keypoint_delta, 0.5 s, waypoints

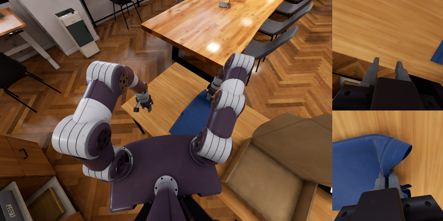R 332 769 505, -7 99 -9, 65 11 75, 11. L -133 710 377, 0 100 -1, 84 -1 -54, 41. Base. Camera 841, 0 89 45, 100 0 0

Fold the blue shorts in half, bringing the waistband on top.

R471453466514503515507498507 L500500500500500499500500499 B500500500
